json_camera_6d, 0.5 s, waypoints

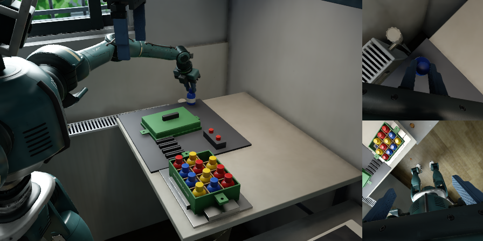R -92 -148 641, 1 87 49, -13 49 -86, 110. L 47 -147 1570, 22 63 75, 83 27 -48, 23. Base. Camera 1597, -1 -87 -49
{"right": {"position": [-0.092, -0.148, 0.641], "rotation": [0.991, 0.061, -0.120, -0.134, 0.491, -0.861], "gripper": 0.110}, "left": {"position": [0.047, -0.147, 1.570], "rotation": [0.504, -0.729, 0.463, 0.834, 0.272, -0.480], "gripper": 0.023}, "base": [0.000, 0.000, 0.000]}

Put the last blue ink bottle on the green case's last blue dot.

{"right": {"position": [-0.093, -0.148, 0.641], "rotation": [0.991, 0.061, -0.120, -0.134, 0.491, -0.861], "gripper": 0.110}, "left": {"position": [0.051, -0.168, 1.483], "rotation": [0.503, -0.730, 0.463, 0.835, 0.271, -0.479], "gripper": 0.017}, "base": [-0.001, 0.000, 0.000]}
